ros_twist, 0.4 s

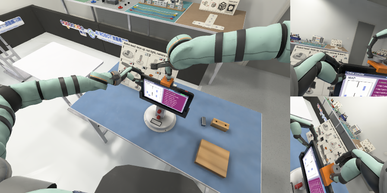R 514 -16 342, -1 0 -100, 100 10 -1, 30, tips 12 19 104, 18 62 106, 3 60 105. L 539 100 286, 5 -87 -48, -98 4 -17, 10, tips 12 -28 104, 17 -51 105, 3 -49 104. Base. Camera 88 14 731, 61 10 -79, 16 -99 0

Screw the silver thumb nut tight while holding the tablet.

right_twist: {linear: {x: -0.002, y: 0.000, z: 0.000}, angular: {x: 0.00, y: 0.00, z: 1.97}}
right_gripper: {position: 0.030}
right_thumb: {thumb_x: 0.000, thumb_y: 0.000, thumb_z: 0.000}
right_index: {index_x: 0.000, index_y: -0.002, index_z: -0.002}
right_middle: {middle_x: 0.002, middle_y: 0.003, middle_z: 0.000}
left_twist: {linear: {x: 0.000, y: -0.001, z: 0.000}, angular: {x: 0.00, y: 0.00, z: 0.00}}
left_gripper: {position: 0.000}
left_thumb: {thumb_x: 0.000, thumb_y: 0.000, thumb_z: 0.000}
left_index: {index_x: 0.000, index_y: 0.000, index_z: 0.000}
left_middle: {middle_x: 0.000, middle_y: 0.000, middle_z: 0.000}
cmd_vel: {linear: {x: 0.000, y: 0.000}, angular: {z: 0.000}}
